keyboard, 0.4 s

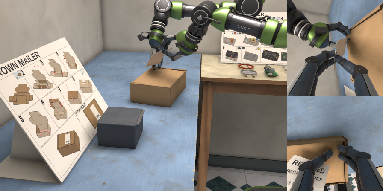R 49 356 1308, -2 100 5, 35 -4 93, 11, tips 0 -14 145, 12 14 147, -12 14 147. L 81 266 1204, -61 37 70, 25 93 -28, 0, tips 0 6 144, 12 -5 146, -12 -5 146. Base. Camera 1252, 0 35 94, 100 1 0

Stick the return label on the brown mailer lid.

R> d1 r14 w1 z13 thumb 0 -5 0 index 0 4 0 middle 0 4 0 L> thumb 0 1 1 index 0 1 0
